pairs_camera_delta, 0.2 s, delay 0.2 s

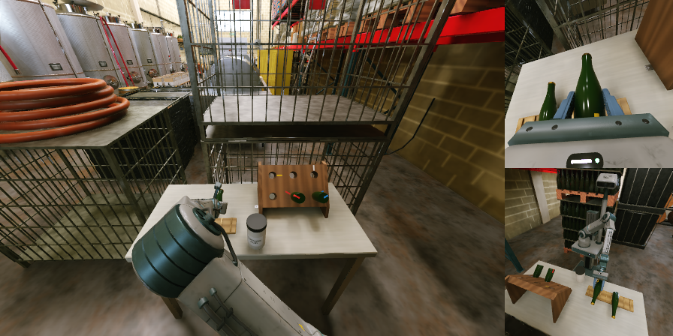R -169 172 819, -7 13 99, 98 18 5, 50. Base. Camera 1523, 0 -84 -55

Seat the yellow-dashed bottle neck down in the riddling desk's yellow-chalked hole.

position x=+76 y=-44 z=-29 rotation rx=-8.9 ry=-3.3 rz=+15.1 grip=-15
